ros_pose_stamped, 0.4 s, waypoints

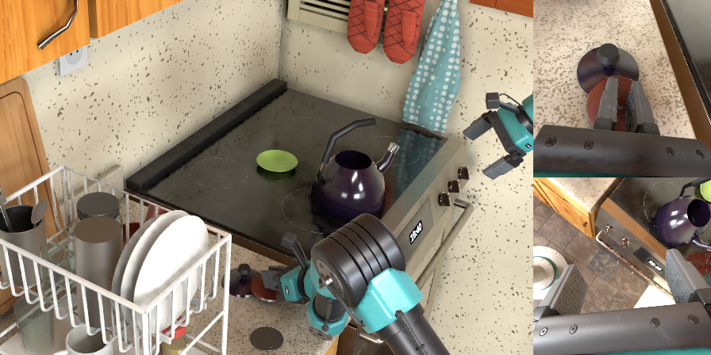R 518 -273 322, 50 41 -76, 84 -43 32, 94. L 739 77 25, 89 13 -43, 12 -99 -7, 14. Camera -159 981 1092, 61 -58 -54, -66 -75 6
right_pose: {position: {x: 0.5183, y: -0.2728, z: 0.3220}, orientation: {x: -0.772, y: -0.534, z: -0.343, w: 0.030}}
right_gripper: {position: 0.0940}
left_pose: {position: {x: 0.7389, y: 0.0774, z: 0.0249}, orientation: {x: -0.844, y: -0.031, z: -0.533, w: 0.060}}
left_gripper: {position: 0.0137}

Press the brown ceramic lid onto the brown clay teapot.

right_pose: {position: {x: 0.5184, y: -0.2729, z: 0.3220}, orientation: {x: -0.772, y: -0.534, z: -0.343, w: 0.030}}
left_pose: {position: {x: 0.7256, y: 0.0720, z: 0.0792}, orientation: {x: -0.847, y: -0.035, z: -0.527, w: 0.059}}
left_gripper: {position: 0.0000}
